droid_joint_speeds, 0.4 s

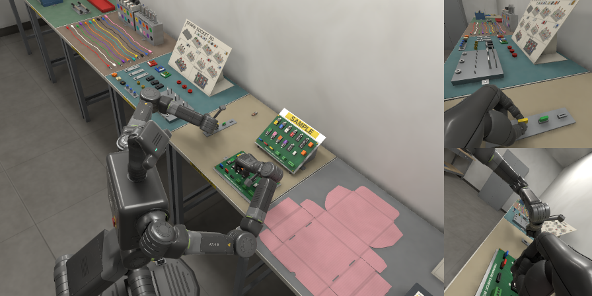R joints 70 8 -45 75 102 -82 -54, 475 93 86, -13 40 -91, -30 86 42, 0, tips 21 44 80, 18 47 124, 6 44 74, -10 40 66, -22 38 60. L joints 97 66 -98 112 40 -104 165, 511 456 40, 58 19 -79, 31 -95 0, 0, tips 15 -39 124, 16 -54 125, 6 -44 64, -10 -41 57, -22 -41 51. Torso joints 217. Base. Camera -55 -916 1346, 29 65 -70, 93 -36 5

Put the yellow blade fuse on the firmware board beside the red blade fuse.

[0.00, 0.00, 0.00, 0.00, 0.00, 0.00, 0.00, 1.00, 0.000, 0.000, 0.000, 0.000, 0.000, 0.000, 0.000, 0.000, 0.000, 0.000, 0.000, 0.000, 0.000, 0.000, 0.000, 0.05, 0.07, 0.07, 0.53, -0.07, 0.15, -0.30, 1.00, 0.000, 0.000, 0.000, 0.000, 0.000, 0.000, 0.000, 0.000, 0.000, 0.000, -0.003, -0.002, 0.000, 0.000, 0.000, 0.000, 0.000, 0.000, 0.000]
